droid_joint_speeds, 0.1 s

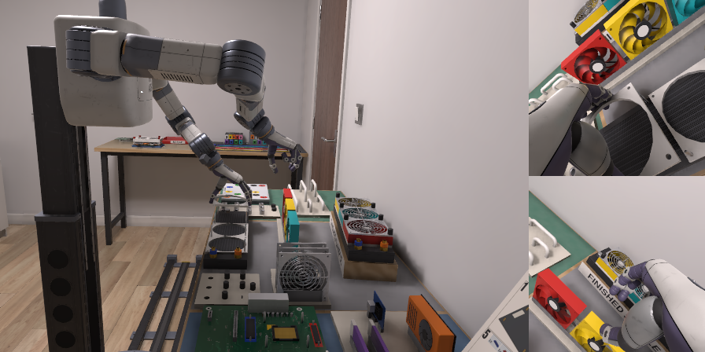R joints 87 12 -111 100 33 -59 100, 543 89 1039, 11 15 -98, 96 26 14, 40, tips 15 19 124, 24 74 125, 7 74 125, -10 40 66, -21 39 60. L joints 19 52 -69 126 -2 -71 78, 373 173 893, 0 0 -100, -100 1 0, 96, tips 16 22 117, 21 -110 121, 4 -106 125, -12 -108 121, -28 -102 104. Torso joints 858. Base. Camera 419 -1158 1299, 5 97 -22, 100 -4 3

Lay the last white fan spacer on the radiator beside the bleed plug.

[-0.15, -0.65, 0.15, -0.85, 0.55, -0.45, -0.07, 0.58, 0.000, 0.000, 0.000, 0.000, 0.000, 0.000, 0.000, 0.000, 0.000, 0.000, 0.000, 0.000, 0.000, 0.000, 0.000, 0.00, 0.00, 0.00, 0.01, 0.00, 0.00, 0.00, 0.00, 0.000, 0.000, 0.000, 0.000, 0.000, 0.000, 0.000, 0.000, 0.000, 0.000, 0.000, 0.000, 0.000, 0.000, 0.000, -0.002, 0.000, 0.000, 0.00]
